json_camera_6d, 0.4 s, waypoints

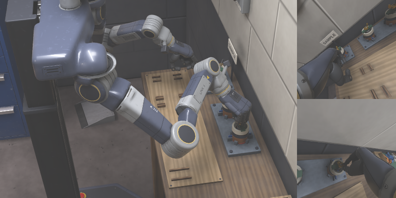R 321 79 1736, 10 76 64, 86 25 -44, 0, tips 15 41 124, 16 55 126, 6 44 65, -10 42 58, -22 41 52. L 138 -113 1953, 5 77 64, -99 14 -9, 12, tips 18 -28 106, 18 -66 108, 6 -43 74, -10 -40 66, -21 -39 59. Base. Camera 1299, -5 -76 -64
{"right": {"position": [0.321, 0.079, 1.736], "rotation": [0.497, -0.594, 0.632, 0.861, 0.251, -0.442], "gripper": 0.000, "thumb": [0.015, 0.041, 0.124], "index": [0.016, 0.055, 0.126], "middle": [0.006, 0.044, 0.065], "ring": [-0.010, 0.042, 0.058], "little": [-0.022, 0.041, 0.052]}, "left": {"position": [0.138, -0.113, 1.953], "rotation": [0.157, 0.628, -0.762, -0.986, 0.138, -0.090], "gripper": 0.012, "thumb": [0.018, -0.028, 0.106], "index": [0.018, -0.066, 0.108], "middle": [0.006, -0.043, 0.074], "ring": [-0.010, -0.040, 0.066], "little": [-0.021, -0.039, 0.059]}, "base": [0.000, 0.000, 0.000]}

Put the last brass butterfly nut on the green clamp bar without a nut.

{"right": {"position": [0.315, 0.074, 1.743], "rotation": [0.907, -0.312, 0.283, 0.413, 0.529, -0.741], "gripper": 0.000, "thumb": [0.021, 0.078, 0.102], "index": [0.025, 0.016, 0.101], "middle": [0.007, 0.045, 0.064], "ring": [-0.010, 0.043, 0.056], "little": [-0.022, 0.041, 0.051]}, "left": {"position": [0.138, -0.113, 1.953], "rotation": [0.157, 0.627, -0.763, -0.986, 0.137, -0.090], "gripper": 0.012, "thumb": [0.018, -0.028, 0.106], "index": [0.017, -0.066, 0.108], "middle": [0.006, -0.043, 0.074], "ring": [-0.010, -0.040, 0.066], "little": [-0.021, -0.039, 0.059]}, "base": [0.000, 0.000, 0.000]}
